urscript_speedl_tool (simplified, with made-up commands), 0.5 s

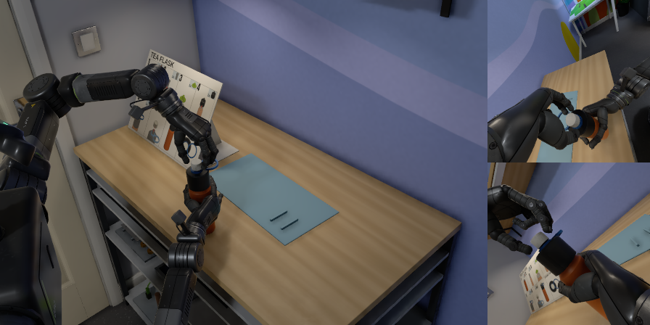R -186 785 1025, -46 -2 89, 88 -13 46, 25, tips 25 39 122, 20 100 125, 3 59 122, -15 65 123, -31 111 98. L -163 676 996, -1 100 0, -93 -1 37, 37, tips 15 -21 124, 24 -73 126, 6 -73 125, -10 -41 62, -22 -39 56. Base. Camera 900, -4 57 82, 100 6 0

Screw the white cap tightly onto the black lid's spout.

right: speedl(in_tool([0.000, 0.000, 0.000, 0.00, 0.00, 0.00]), a=5)
right: rq_move(228)
right: set_thumb([0.000, 0.000, 0.000])
right: set_index([0.000, 0.000, 0.000])
right: set_middle([0.000, 0.000, 0.000])
right: set_ring([0.000, 0.000, 0.000])
right: set_little([0.000, 0.000, 0.000])
left: speedl(in_tool([0.001, 0.000, 0.000, 0.00, 0.00, -1.81]), a=5)
left: rq_move(157)
left: set_thumb([0.000, 0.000, 0.000])
left: set_index([0.000, 0.000, 0.000])
left: set_middle([0.000, 0.000, 0.000])
left: set_ring([0.000, 0.000, 0.004])
left: set_little([0.001, 0.000, 0.005])
set_base([0.000, 0.000, 0.000])
